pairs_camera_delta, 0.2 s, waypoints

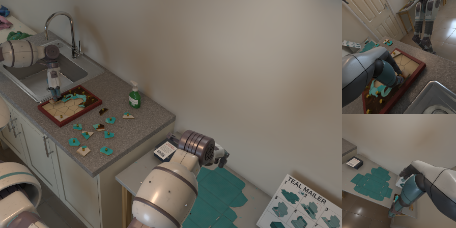R 117 198 1196, -10 74 66, 71 -41 57, 119, tips 21 -14 152, 30 130 154, 6 130 155. L -664 -98 1993, -11 75 66, -44 -63 64, 0, tips 21 -44 153, 24 -71 155, 8 -54 86. Base. Camera 2286, 10 -74 -66

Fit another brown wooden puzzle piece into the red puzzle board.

R: position x=+0 y=+0 z=+0 thumb thumb_x=+0 thumb_y=+0 thumb_z=+0 index index_x=+0 index_y=+0 index_z=+0 middle middle_x=+0 middle_y=+0 middle_z=+0 | L: position x=-1 y=+3 z=+4 thumb thumb_x=+1 thumb_y=-6 thumb_z=-2 index index_x=+1 index_y=+6 index_z=-2 middle middle_x=+0 middle_y=+0 middle_z=+0 | base forward=+0 left=+0 turn_left=+0.0
